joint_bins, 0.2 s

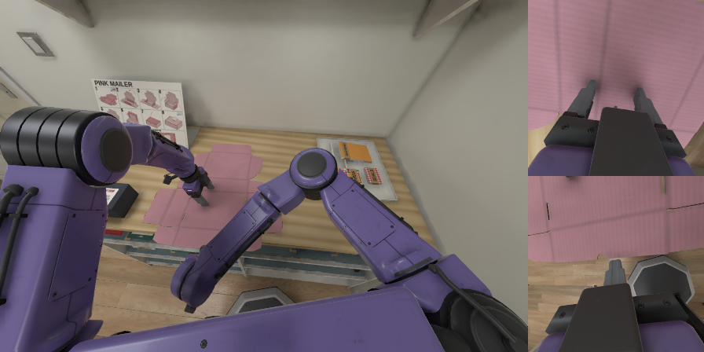R joints 91 -14 67 108 -93 -97 169, 300 141 837, 48 8 -87, -12 -98 -15, 0. L joints 124 -10 -2 89 42 -47 -107, 533 163 837, -4 -20 -98, -98 22 0, 70. Torso joints 742. Base. Head -8 52. Camera 122 -10 1451, 61 -8 -79, -14 -99 0

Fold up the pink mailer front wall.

113 139 134 125 120 118 117 0 129 128 128 129 128 127 128 192 127 128 128 128 128 128
